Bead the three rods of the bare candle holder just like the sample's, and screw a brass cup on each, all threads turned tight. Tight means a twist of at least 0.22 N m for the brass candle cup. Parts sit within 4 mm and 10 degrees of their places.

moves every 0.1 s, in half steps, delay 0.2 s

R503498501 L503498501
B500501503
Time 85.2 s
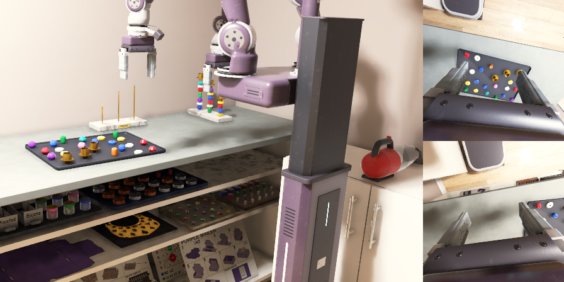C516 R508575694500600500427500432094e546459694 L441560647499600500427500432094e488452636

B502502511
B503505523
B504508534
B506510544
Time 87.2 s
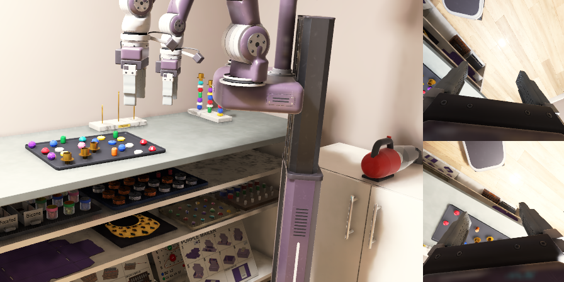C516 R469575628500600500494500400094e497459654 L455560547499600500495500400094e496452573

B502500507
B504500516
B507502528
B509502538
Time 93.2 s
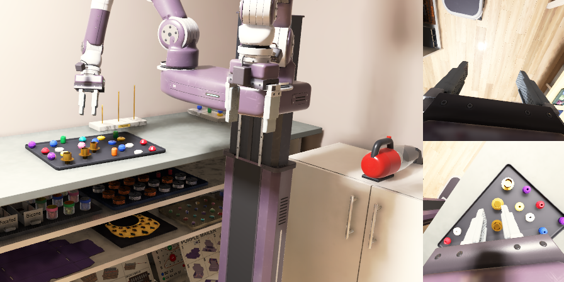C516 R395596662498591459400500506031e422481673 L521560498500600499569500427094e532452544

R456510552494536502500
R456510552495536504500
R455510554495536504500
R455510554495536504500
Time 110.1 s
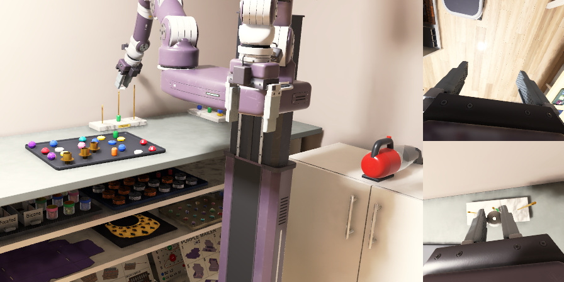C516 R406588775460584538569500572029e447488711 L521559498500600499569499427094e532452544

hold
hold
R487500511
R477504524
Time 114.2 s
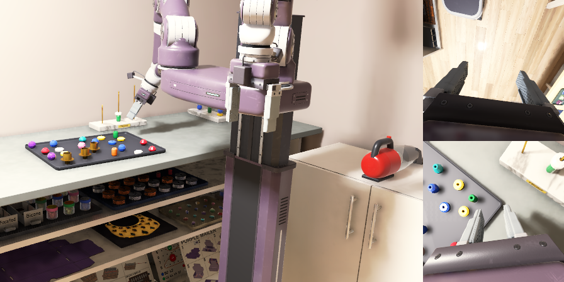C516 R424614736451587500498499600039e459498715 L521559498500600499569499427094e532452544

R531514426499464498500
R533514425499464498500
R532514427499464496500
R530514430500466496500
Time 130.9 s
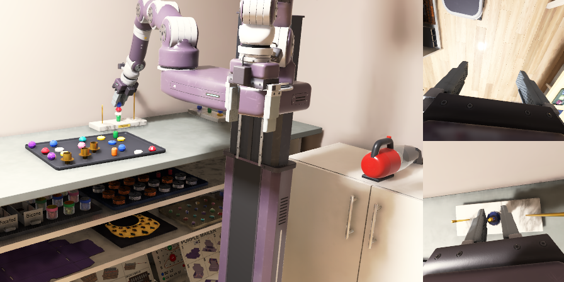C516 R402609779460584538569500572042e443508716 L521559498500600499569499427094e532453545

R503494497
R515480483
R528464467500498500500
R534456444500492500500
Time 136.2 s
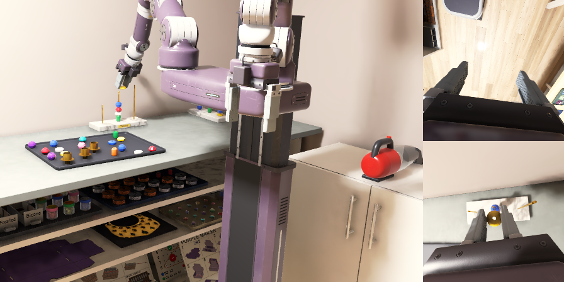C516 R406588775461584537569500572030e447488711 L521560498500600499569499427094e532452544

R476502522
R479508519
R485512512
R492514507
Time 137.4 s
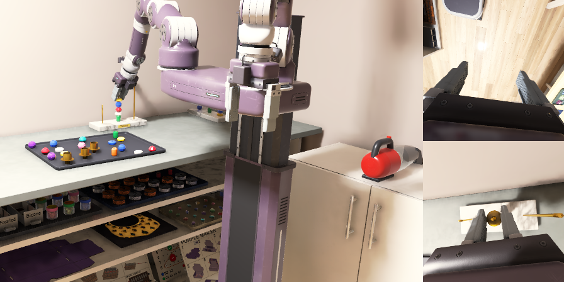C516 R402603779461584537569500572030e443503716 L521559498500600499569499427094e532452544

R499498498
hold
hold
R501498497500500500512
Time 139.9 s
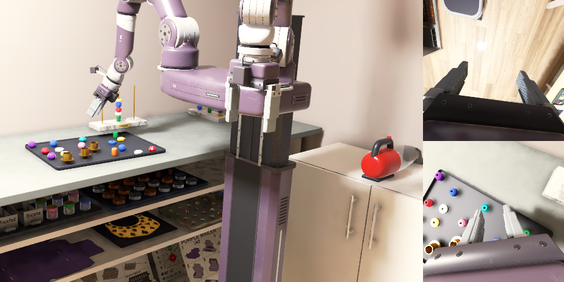C516 R387607706447584509517500599039e430492690 L521560498500600499569499427094e532452544

R468522397498474501500
R468522397498474501500
R466522397501476502500
R467524395500476500500
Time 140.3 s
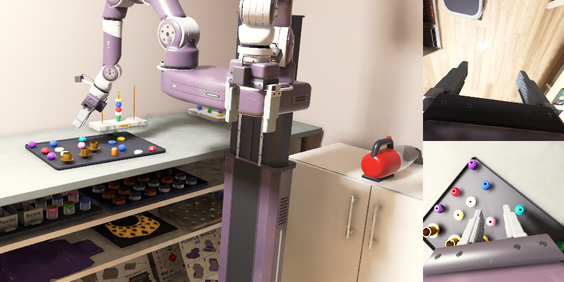C516 R380613683446584499498500600039e420496678 L521560498500600499569499427094e532452544

R469522398498476501500
R469522398498476501500
R470522402498476501500e465526439
R475518420498480501500e471522449
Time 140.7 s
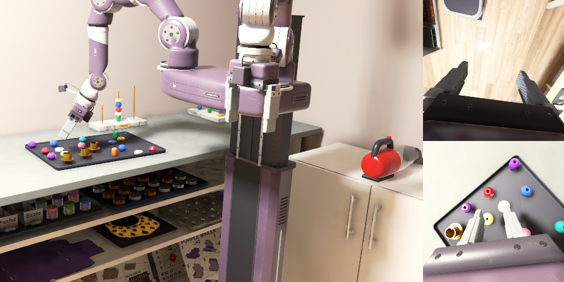C516 R372618661447584490481499598039e412501664 L521560498500600499569499427094e532452544

R483512440498486501500e481516462
R492504469
hold
R502498499
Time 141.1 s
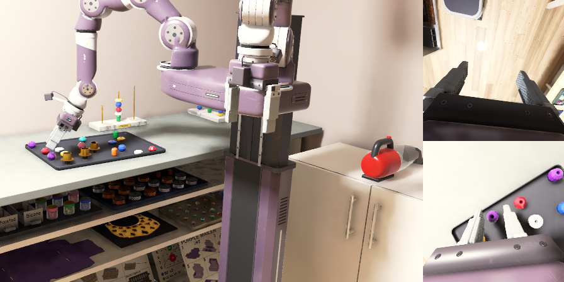C516 R367621647448584484471500596039e408504655 L521560497500600499569500427094e532452544

hold
hold
hold
R503498501
hold
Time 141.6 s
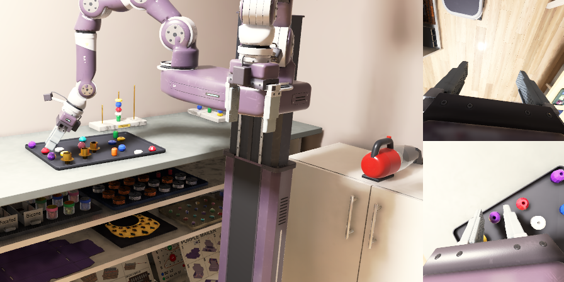C516 R367621647448584484471500596039e408505655 L521560498500600499569500427094e532452544

hold
R503498501
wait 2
R501516497
R500534496
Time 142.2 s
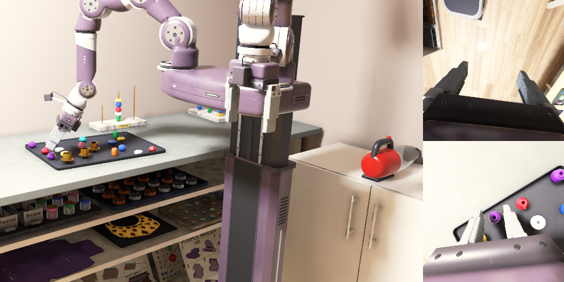C516 R368621647448584484471500596039e408505655 L521560498500600499569500427094e532452544

R501538497
R502534499501498502500
R503520501
hold
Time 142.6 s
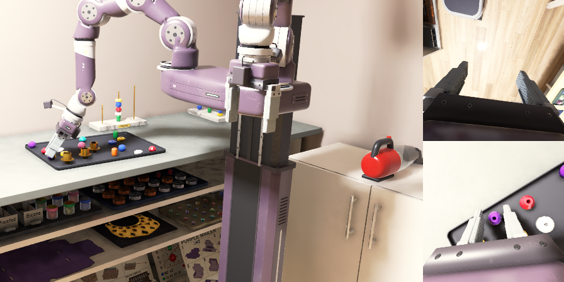C516 R367630646448584484470500595039e406513655 L521560498500600499569500427094e532452544

hold
R503496501500500500480
hold
hold
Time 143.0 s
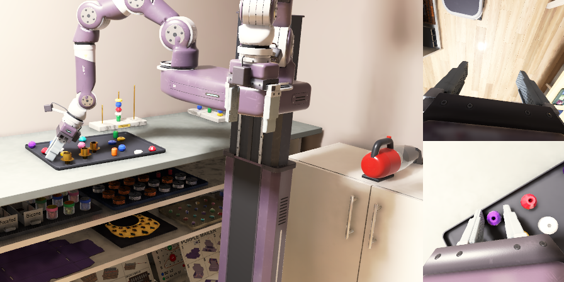C516 R367630647448584484470500595031e406513655 L521560498500600499569500427094e532452544

hold
R502494499
R502472499500502500500
R505450507500506500500
R511440534500514500500
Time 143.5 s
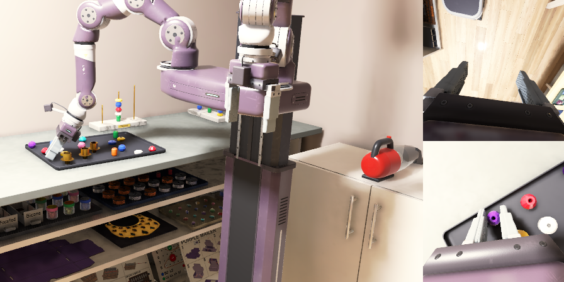C516 R367629647448584484470500595027e407511655 L521560498500600499569500427094e532452544

R519442564500520500500
R526454587500524500500
R531468600500524500500
R530474604500524500500
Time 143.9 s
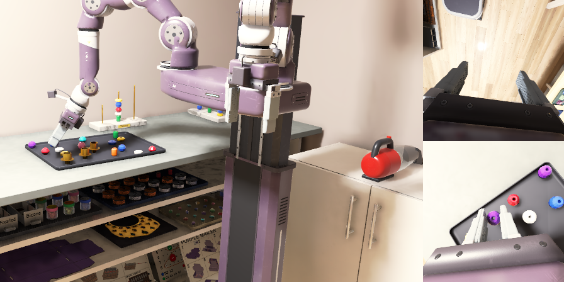C516 R370617656446584490481500598027e412499662 L521560497500600499569500427094e532452544

R530476604499526498500
R532476603501524497500
R532474603502524499500
R532474603502524499500
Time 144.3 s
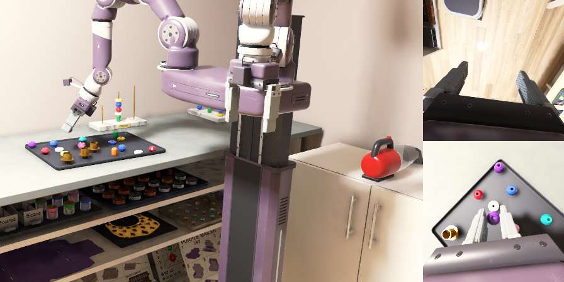C516 R377611679445584499500501600027e420494676 L521560498500600499569500427094e532452544

R532476603502524499500
R533476605502526499500
R530474604502526499500
R530474604502524499500
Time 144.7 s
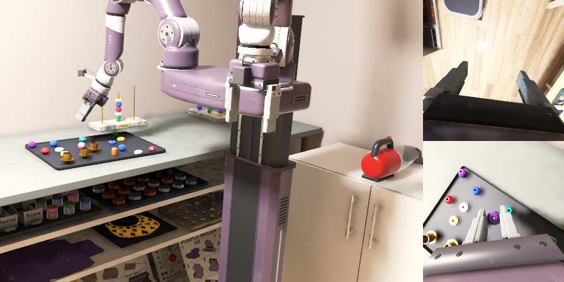C516 R384606702446584509517501598027e428490687 L521560498500600499569500427094e532452544

R532474603502524499500
R533474605500524500500
R532474603500524500500
R535474605502524499500
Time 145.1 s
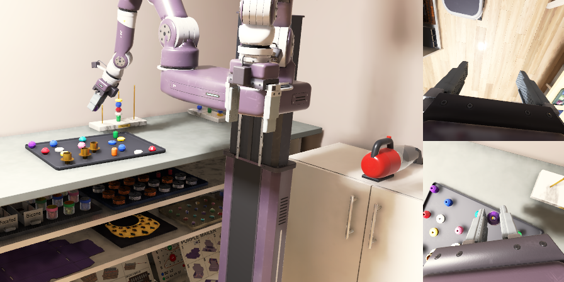C516 R390600725449584519535500594027e436487696 L521560498500600499569500427094e532452544

R535474605502524499500
R532474603502526499500
R532474603502526499500
R532474603502524499500
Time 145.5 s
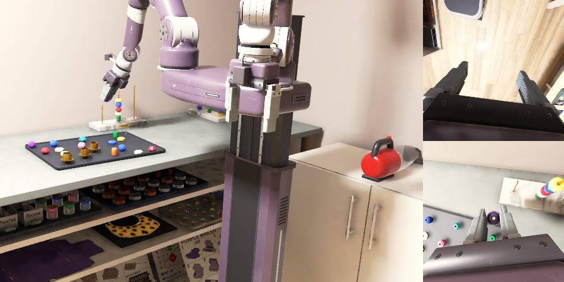C516 R398595748453584527551501586027e442486704 L521560498500600499569500427094e532452544

R531474600502522499500
R526478582502520499500
R520482561503516501500
R511488532
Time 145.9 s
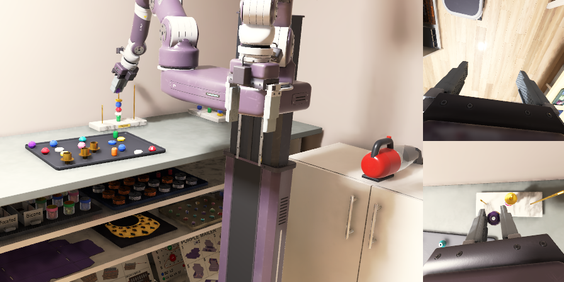C516 R404590769459584534565501576027e446488710 L521559498500600499569500427094e532452544

R504494509502502499500
hold
hold
hold
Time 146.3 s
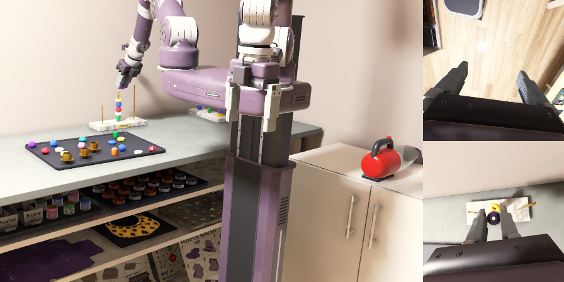C516 R406588776461584537569500572027e447489711 L521559498500600499569500427094e532452544

hold
R500498496
R499498496
hold
hold
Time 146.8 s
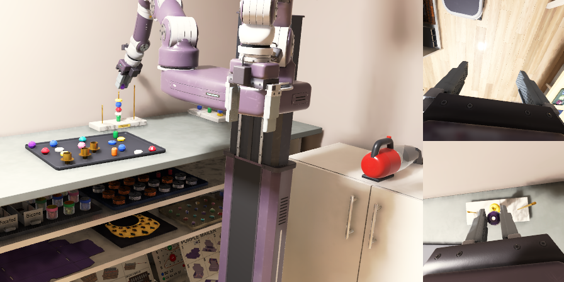C516 R406589775461584538569500572027e447488711 L521559498500600499569499427094e532452544

R501496497
hold
R493500505
R481502518
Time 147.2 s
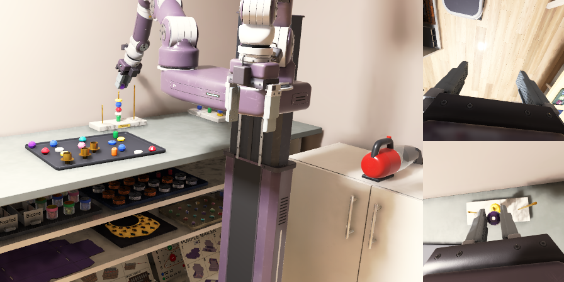C516 R406588775461584537569500572027e447488711 L521559498500600499569499427094e532452544

R476506522
R484512515
R493518505
R498524501
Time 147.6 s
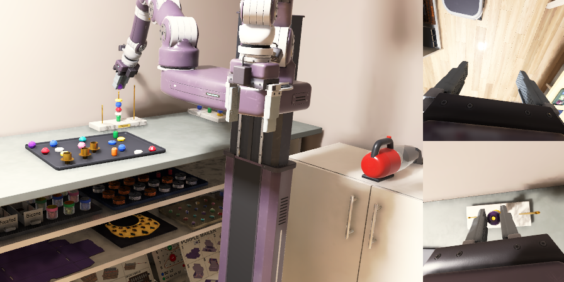C516 R402591779461584537569500573027e445493713 L521559498500600499569500427094e532452544

R501530497
R501538497
R500530500
R500512500
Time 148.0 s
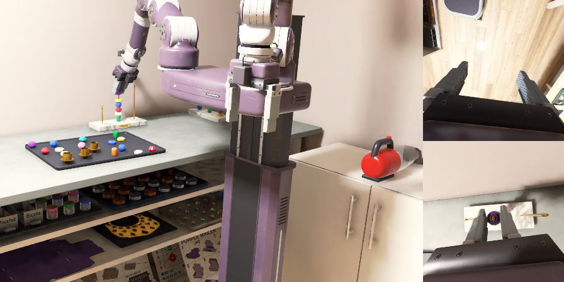C516 R402598779461584537569500573027e444499715 L521560498500600499569500427094e532452544

hold
hold
R501498497500500500512
hold
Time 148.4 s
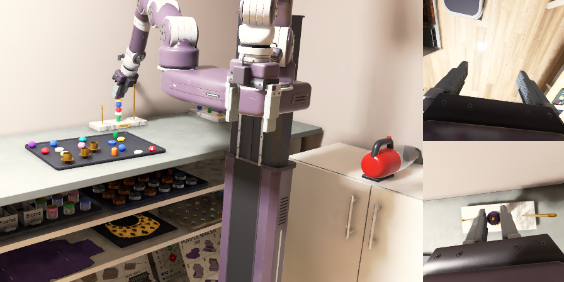C516 R402600779461584537569500572027e444500715 L521560498500600499569499427094e532452544

hold
hold
R508488493
R520472479500498500500
R529460459500492500500
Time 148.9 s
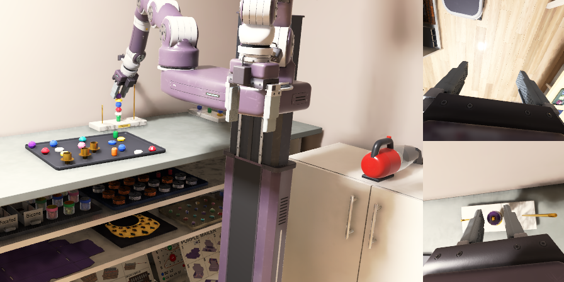C516 R402600779461584537569500572039e444499715 L521559498500600499569499427094e532452544

R530454434499486498500
R511470418497480497500
R477502410497478497500
R454526406497480497500
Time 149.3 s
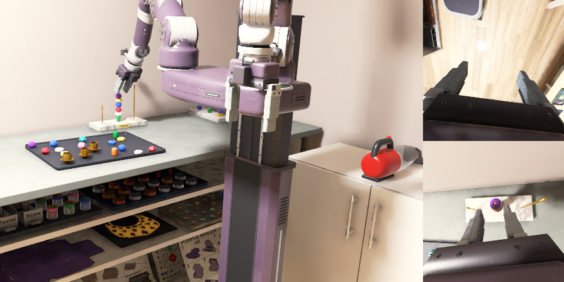C516 R407591769459584535563499577039e447487710 L521560498500600499569499427094e532452544

R447534409497480497500
R446534412497480497500e456510481 Le500502500
R447534409497480499500
R450532412497480499500
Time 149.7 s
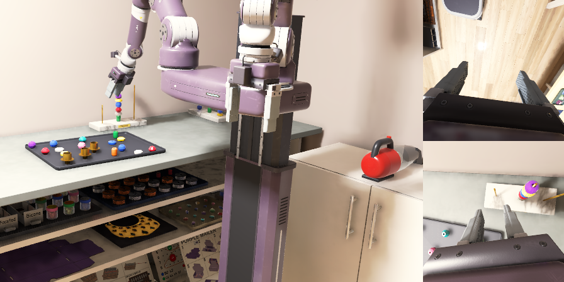C516 R397597750456586527550499586039e439488704 L521560498500600499569499427094e532452545

R450530412497480499500
R448530413499482498500
R448532413499482498500
R448532413497480497500
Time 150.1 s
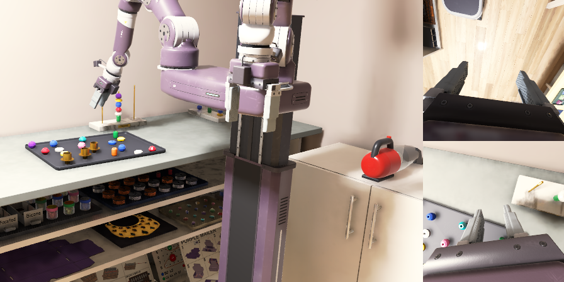C516 R385604730454587519537500593039e429492697 L521559498500600499569499427094e532452545

R448530413497480497500
R451530414499482498500
R451532414499482498500
R449530415499480498500
